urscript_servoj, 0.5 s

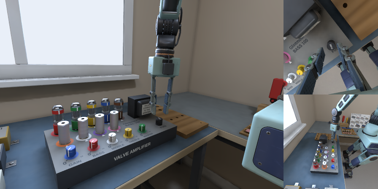R joints -45 37 -52 127 49 40 162, 410 12 122, 0 1 -100, -41 -91 -1, 36. Torso joints 388. Base. Camera 51 382 297, 76 -60 -24, -61 -79 5
servoj([-0.7900, 0.6404, -0.9033, 2.2089, 0.8499, 0.6919, 2.8351])
rq_move(189)
set_torso([0.388])
set_base([0.000, 0.000, 0.0000])

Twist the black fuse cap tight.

servoj([-1.1061, 0.2824, -1.1937, 2.2327, 0.3628, 0.8365, 2.7705])
set_base([0.000, 0.000, -0.0003])
